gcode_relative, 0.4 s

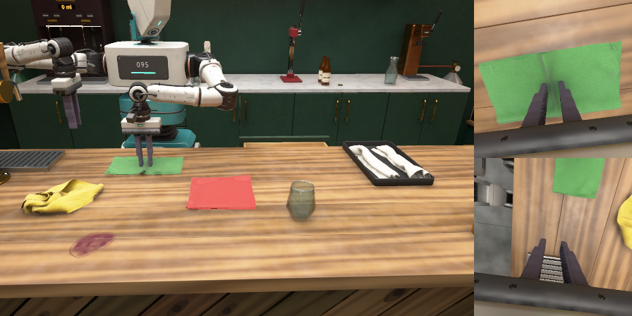R 402 -188 1072, 0 0 -100, 100 7 0, 29. L 427 58 934, 1 0 -100, 7 -100 0, 22. Base. Camera 1569 420 1463, -91 -2 -40, -3 100 1

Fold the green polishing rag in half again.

T2 G91 G1 X-0.3 Y-0.2 Z0.0 A0.0 B0.1 C0.0 S15.7
